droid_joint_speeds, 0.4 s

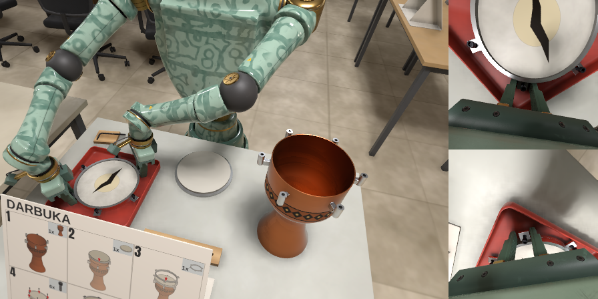R joints 58 32 -56 59 95 -101 -84, 549 -296 17, -10 11 -99, -72 -69 -1, 28. L joints 81 -15 -116 70 92 -69 66, 396 -145 18, 9 -10 -99, -73 -69 0, 28. Torso joints 297. Base. Camera 896 219 732, -68 -13 -72, -25 97 5

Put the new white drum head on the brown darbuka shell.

[0.02, 0.23, 0.02, 0.55, 0.19, -0.20, 0.42, 0.75, 0.30, 0.19, 0.10, 0.51, 0.16, -0.18, 0.22, 0.75, 0.000, 0.000, 0.000, 0.000]
